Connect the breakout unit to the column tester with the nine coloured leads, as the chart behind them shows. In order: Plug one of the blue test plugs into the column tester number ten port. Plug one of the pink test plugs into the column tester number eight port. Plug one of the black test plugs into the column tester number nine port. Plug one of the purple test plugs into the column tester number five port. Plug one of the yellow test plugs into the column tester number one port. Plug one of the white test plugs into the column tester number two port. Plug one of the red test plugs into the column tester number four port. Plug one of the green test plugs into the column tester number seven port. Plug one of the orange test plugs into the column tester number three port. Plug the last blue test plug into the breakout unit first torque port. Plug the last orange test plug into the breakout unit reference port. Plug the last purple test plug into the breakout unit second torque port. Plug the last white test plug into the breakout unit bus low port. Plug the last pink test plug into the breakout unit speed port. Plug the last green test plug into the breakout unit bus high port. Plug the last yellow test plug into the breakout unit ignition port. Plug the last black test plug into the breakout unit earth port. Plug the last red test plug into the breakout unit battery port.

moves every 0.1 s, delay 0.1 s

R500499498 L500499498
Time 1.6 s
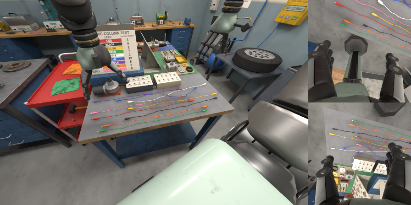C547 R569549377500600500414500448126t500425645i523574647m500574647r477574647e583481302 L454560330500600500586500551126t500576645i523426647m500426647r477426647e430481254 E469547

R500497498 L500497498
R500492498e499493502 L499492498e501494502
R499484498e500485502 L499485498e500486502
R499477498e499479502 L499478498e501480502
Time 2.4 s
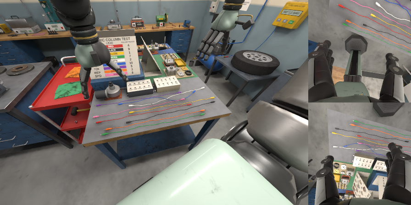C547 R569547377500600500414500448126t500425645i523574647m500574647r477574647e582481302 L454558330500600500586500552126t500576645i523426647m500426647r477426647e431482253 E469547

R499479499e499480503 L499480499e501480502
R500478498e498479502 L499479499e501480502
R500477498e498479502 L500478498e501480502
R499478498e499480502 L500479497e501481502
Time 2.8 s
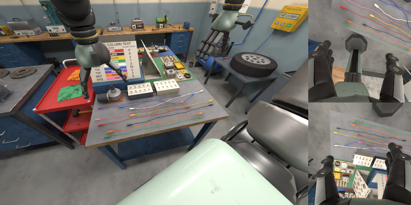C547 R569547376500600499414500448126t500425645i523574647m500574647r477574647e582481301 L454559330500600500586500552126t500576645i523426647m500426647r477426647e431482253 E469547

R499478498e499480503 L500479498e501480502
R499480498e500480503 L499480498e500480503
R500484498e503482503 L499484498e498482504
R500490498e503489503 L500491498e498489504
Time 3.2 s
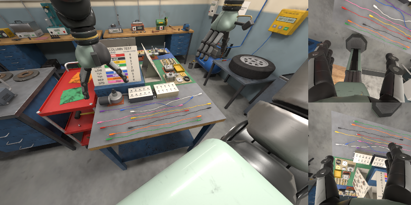C547 R569548377500600499414500448126t500425645i523574647m500574647r477574647e582482302 L454559330500600500586500551126t500576645i523426647m500426647r477426647e431482253 E469547

Re500497502
hold
hold
L499498498
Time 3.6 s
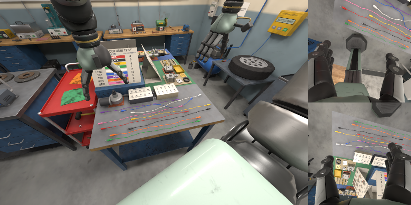C547 R569549377500600499414500448126t500425645i523574647m500574647r477574647e583481302 L454561330499600500586500551126t500576645i523426647m500426647r477426647e430482254 E469547

hold
B502498498
B508491492
B516481483
B524471475
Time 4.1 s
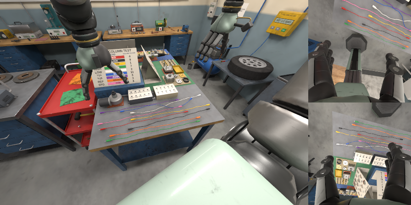C547 R569548377501600500414500448126t500425645i523574647m500574647r477574647e584481303 L454560331500600501586500551126t500576645i523426647m500426647r477426647e431482255 E469547

B531464468
B537456461
B539453458
B541450456
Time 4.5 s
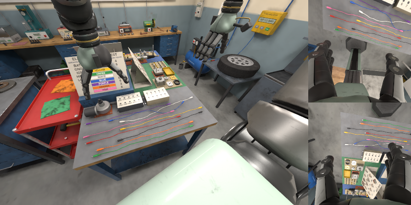C547 R569549377501600499414500448126t500425645i523574647m500574647r477574647e583481303 L454561331500600500586500551126t500576645i523426647m500426647r477426647e431482255 E469547

B540451457
B537455460
B533460464
B527468471
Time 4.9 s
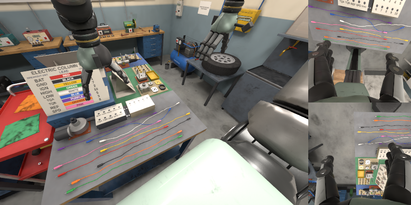C547 R569549376500600499414500448126t500425645i523574647m500574647r477574647e586481302 L454561330499600500586501551126t500576645i523426647m500426647r477426647e432481257 E469547

B521476478
B513486486
hold
hold
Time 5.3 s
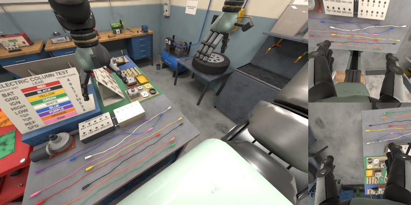C547 R568549375500600499414500448126t500425645i523574647m500574647r477574647e583481299 L454560329499600500586501551126t500576645i523426647m500426647r477426647e429481252 E469547

hold
hold
hold
hold
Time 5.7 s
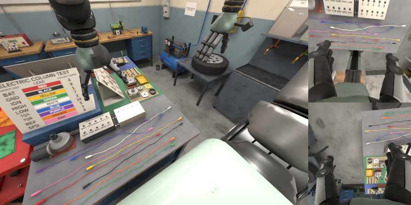C547 R569548376501600500414500448126t500425645i523574647m500574647r477574647e584481302 L454560330500600501586500551126t500576645i523426647m500426647r477426647e431481255 E469547

hold
hold
hold
hold
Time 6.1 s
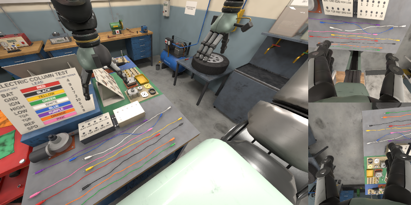C547 R569549376500600499414500448126t500425645i523574647m500574647r477574647e583481301 L454561330499600500586501551126t500576645i523426647m500426647r477426647e430481253 E469547

E504500
E524498
E554495
R500500499 L500500499 E584492
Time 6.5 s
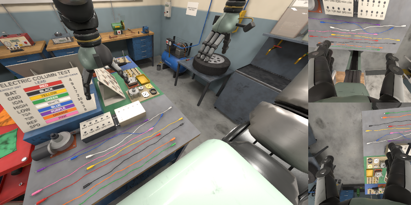C547 R572549375500600500413500450126t500425645i523574647m500574647r477574647e585481300 L457560332500600500587500549126t500576645i523426647m500426647r477426647e431482256 E471547

E600490
E595491
E569493
hold
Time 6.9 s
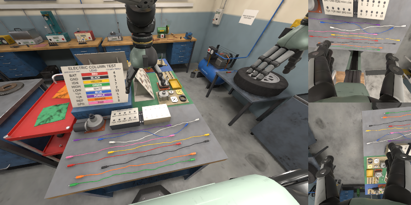C545 R619550338500600499401500486126t500425645i523574647m500574647r477574647e604482263 L496561340500600500599500514126t500576645i523426647m500426647r477426647e444482278 E492545

hold
hold
hold
hold
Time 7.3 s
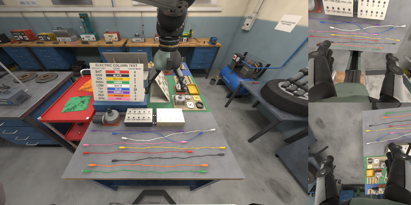C544 R633550321500600499400500499126t500425645i523574647m500574647r477574647e607482249 L510561339500600500600500501126t500576645i523426647m500426647r477426647e451482285 E500544

hold
hold
Li500498499r500498499
Li500490495r500490495
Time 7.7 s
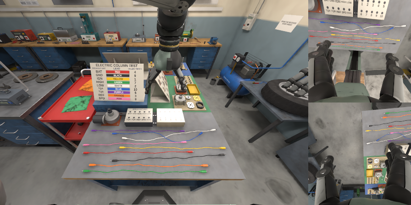C544 R633550321500600499400500499126t500425645i523574647m500574647r477574647e607482249 L510561339500600500600500501126t500576645i523426647m500426647r477426647e451482285 E500544

Li500486493r500486493
Li500480489r500480489
Li500485491r500485491
Li500487491r500487491
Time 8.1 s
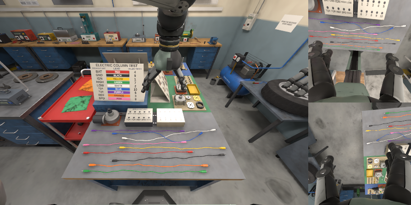C544 R633550321500600499400500499126t500425645i523574647m500574647r477574647e607482249 L511561339500600500600500501126t500576645i523408638m500426647r477408638e451482285 E500544

Li500491493r500491493
hold
hold
Ri500503499r500503499
Ri500511495r500511495
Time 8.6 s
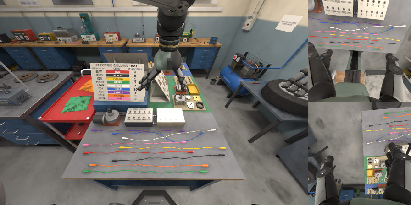C544 R633550321500600499400500499126t500425645i523574647m500574647r477574647e607482249 L510561339500600500600500501126t500576645i523398630m500426647r477398630e451482285 E500544

Ri500517491r500517491
Ri500519489r500519489
Ri500516489r500516489
Ri500512491r500512491
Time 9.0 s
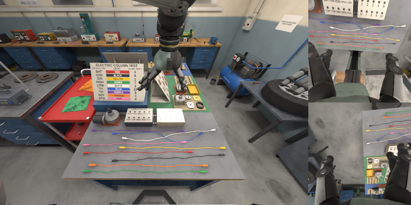C544 R633550321500600499400500499126t500425645i523592637m500574647r477592637e607482249 L510561339500600500600500501126t500576645i523398630m500426647r477398630e451482285 E500544

Ri500508493r500508493
Ri500505496r500505496
hold
Rt500504500m500496500 L496501498500499500500t500496500m500504500
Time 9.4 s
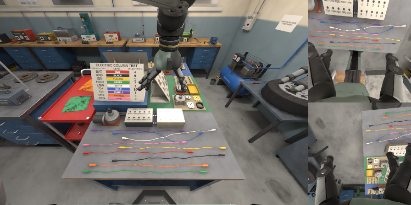C544 R633550321500600499400500499126t500424645i523602629m500574647r477602629e607482249 L510561339500600500600500501126t500576645i523398630m500426647r477398630e451482285 E500544

Rt500507500m500493500 L490504497500496500500t500493500m500508500
Rt500510500m500491500 L480510495500492500500t500490500m500510500
Rt500511500m500490500 L470517493500487500500t500490500m500510500
Rt500509500m500490500 L462521491500484500500t500491500m500510500
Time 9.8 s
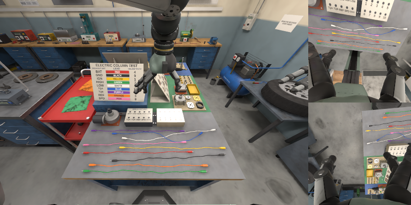C544 R633550321500600499400500499114t500433645i523603629m500565647r477603629e607482249 L505565338499600500600501509114t500567645i523398630m500436647r477398630e446483287 E500544

Rt500508499m500489499 L458523491500483500500t500492500m500510500
Rt500506499m500489499 L458523490500482500500t500494500m500511500
Rt500506500m500489500 L458524490500481500500t500494499m500511500
Rt500507500m500490498 L459524490500482500500t500493499m500511497
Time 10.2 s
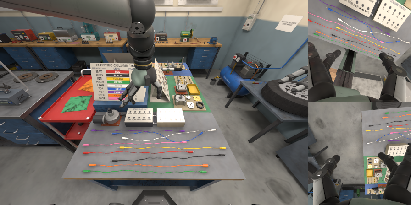C544 R633550321500600499400500499092t500442645i523603629m500551646r477603629e607482249 L488575335500600500594500535092t500558646i523398630m500448647r477398630e428486290 E500544

Rt500508500m500489494 L459524490500482500500t500493499m500511493
Rt500509499m500489489 L458524490500482500500t500492500m500511489e464512497
Rt500509498m500489486 L458523491500482500500t500491499m500510487
Rt500509495m500490490 L458523491500482500500t500491496m500510491
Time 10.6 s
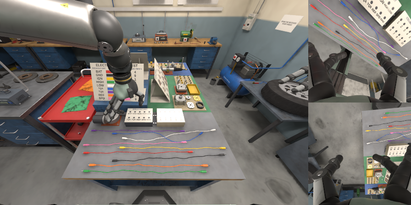C544 R633550321500600499400500499069t500450645i523603629m500536638r477603629e607482249 L470586331500600500581500559069t500551645i523398630m500464638r477398630e411492290 E500544

Rt500509492m500490495 L458524490500481500500t500491492m500510495
Rt500509490m500490499 L459524491500482500500t500491489m500510498
Rt500509488m500495500 L458524491500482500500t500490487m500506499e470517490
Rt500509491m500495500 L458524491500482500500t500490491m500505500
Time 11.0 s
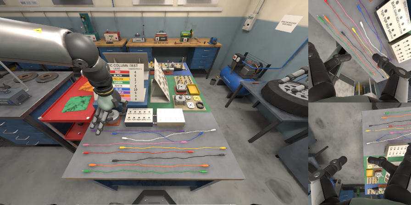C544 R633550321500600499400500499044t500463636i523603629m500524631r477603629e608482249 L452597327500600500561500579045t500538636i523398630m500476631r477398630e395500287 E500544

Rt500508495m500495500 L459523491500482500500t500492495m500505500
Rt500507499m500496500 L458524490500481501500t500493499m500504500
Rt500506500 L459523491500482501500t500494500
Rt500507501 L460524491500482500500t500494501e469532484
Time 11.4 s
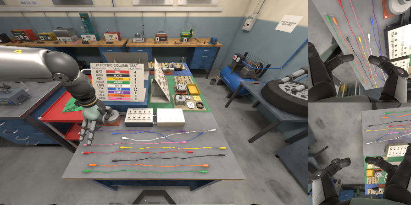C544 R633550321500600499400500499030t500472629i523603629m500520631r477603629e608482249 L434608324500600500537500593030t500528629i523398630m500481631r477398630e381509281 E500544

L459524491500482500500t500494500
Rt500504500 L459524491500482500500
Rt500500499m500497499 L462521492500483501500t500500499i500499499m500503499r500499499
Rt500503498i500496503m500492497r500496503 L469517493500486501500t500497498i500501501m500507497r500501501
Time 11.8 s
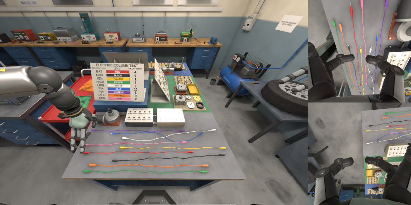C544 R633550321500600499400500499024t500477629i523603629m500519631r477603629e608482249 L417618320501600500511500599024t500522629i523398630m500481631r477398630e368522272 E500544

Rt500502500i500500501m500501500r500500501 L481510496500491500500t500498500i500499499m500499500r500499499
Rm500503501 L490506497m500497501
Ri500502498r500502498 L497502498500499501500
Li500498498r500498498
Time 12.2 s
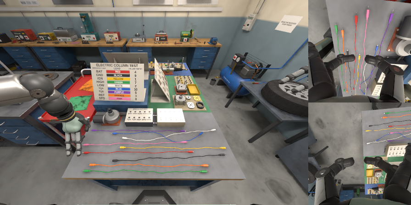C544 R633550321500600499400500499021t500479629i523601630m500517630r477601630e608482249 L410623319501600500500500600021t500521629i523399631m500483630r477399631e363529266 E500544

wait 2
L500499499
hold
R500499497 L500498499
hold
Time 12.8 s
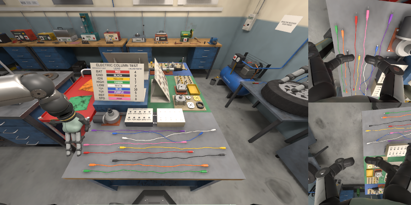C544 R633550321500600499400500499022t500479629i523602629m500519631r477602629e608482249 L409623319500600499499501600022t500521629i523399631m500481630r477399631e363529267 E500544

hold
R500499498
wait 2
R501499498
R503500496
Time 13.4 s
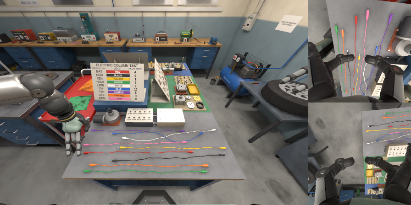C544 R633550320500600499400500499022t500479629i523602629m500519631r477602629e608482249 L409622319500600499499501600022t500521629i523399631m500481630r477399631e363529267 E500544

R506501493501501501500
R508502490
R511502487501502501500
R514503485501502501500
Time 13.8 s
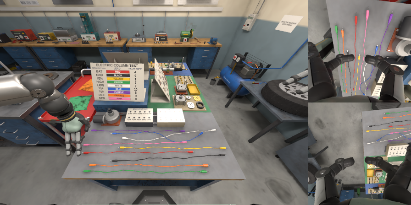C544 R635550318499600500400499500022t500479629i523602629m500519631r477602629e609483246 L409622319500600499499501600022t500521629i523399631m500481630r477399631e363529266 E500544

R516506482502502501500
R517508480502502502500
R518510478502502503500
R518513476502502503500
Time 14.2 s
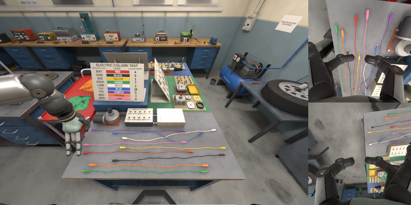C544 R642553311497600503400497503022t500479629i523602629m500519631r477602629e614486240 L409622319500600499499501600022t500521629i523399631m500481630r477399631e363529267 E500544

R518517475502502503500
R517520475501501504500
R515523475501501504500
R512528475502501505500
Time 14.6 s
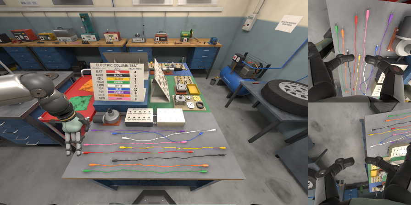C544 R650560301492599506401491506022t500479629i523602629m500519631r477602629e620492231 L409622319500600500499500600022t500521629i523399631m500481630r477399631e363529267 E500544

R509531476502499506500
R506534478502498506500
R502539481502498506500
R496540486502496507500e517531486
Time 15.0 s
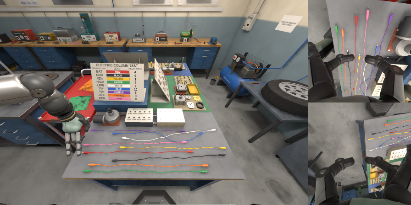C544 R654573291483598509402482505022t500479629i523602629m500519631r477602629e628502221 L409622319500600499500501600022t500521629i523399631m500481630r477399631e363529267 E500544

R491543489501495508500e518535488
R487544493502493507500e518537492
R482544497502492507500e516537494
R477542501502491507500e515537499
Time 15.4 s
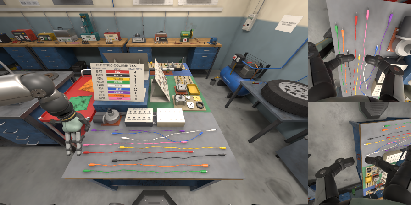C544 R651592287471595510404472497022t500479629i523602629m500519631r477602629e635516215 L409622319500600499499501600022t500521629i523399631m500481630r477399631e363529267 E500544

R472542506503489507500e514538503
R469539510504487506500e513538507
R465536513504485506500e512537512
R463531516504485505500e510533516
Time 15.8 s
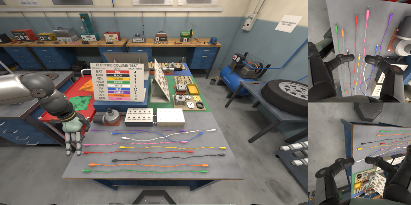C544 R639611289460591508410462480022t500479629i523602629m500519631r477602629e641533215 L409622319500600499499501600022t500521629i523399631m500481630r477399631e363529267 E500544

R460528517504484504500e508531521
R459523518504483502500e507526523
R460519518505483501500e504523526
R459516519506481501500e503521529
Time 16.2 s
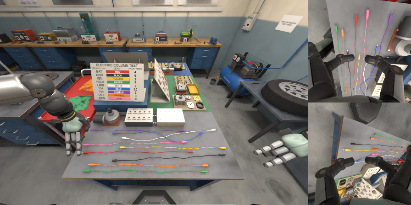C544 R623623297453588502420459457022t500479629i523602629m500519631r477602629e644545223 L409622319500600499500501600022t500521629i523399631m500481630r477399631e363529267 E500544

R461511519506481500500e502516531
R464508517506481498500e501512532
R466505515506481497500e500506530
R470503514506482496500
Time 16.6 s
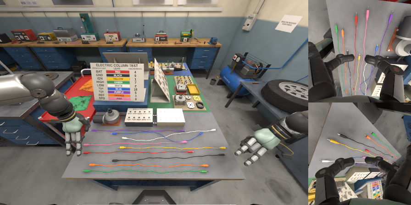C544 R608629304453588497433462436022t500479629i523602629m500519631r477602629e646553236 L409622319500600499499501600022t500521629i523399631m500481630r477399631e363529267 E500544

R472501513506482495500
R476499512506483495500e497496529 Le501501501
R480497510506484494500e496492526
R484495510506483493500e495487526
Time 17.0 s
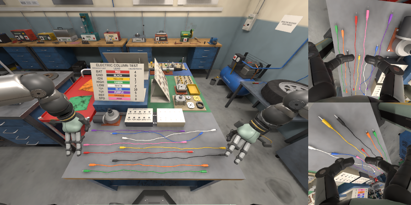C544 R594631311461592492453473416022t500479629i523602629m500519631r477602629e645553247 L409622319500600499499501600022t500521629i523399631m500481630r477399631e363529267 E500544

R487495508505484492500e494485526
R491495507505486492500e495485521
R494494506505488492500e494484518
R497493505505489492500e494482515
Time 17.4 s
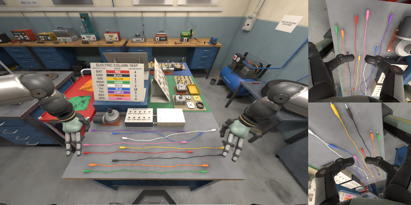C544 R589629315473596492473484405022t500479629i523602629m500519631r477602629e643547257 L409622319500600499499501600022t500521629i523399631m500481630r477399631e363529267 E500544

R500493504504490492500e494483514
R501493504504491493500e494482511
R502493503503492493500e494482510
R503493503503493493500e494487510
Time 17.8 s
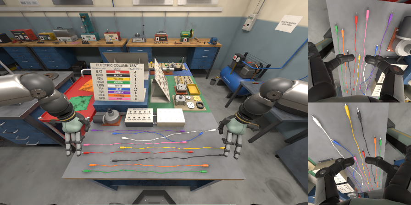C544 R589627318485599495487493401022t500479629i523602629m500519631r477602629e641540263 L409622319500600500500500600022t500521629i523399631m500481630r477399631e363529267 E500544

R504493502503493494500e495488507
R504494501502494495500e495488506
R504495501502496495500e495487505
R504496500502497496500e496489503
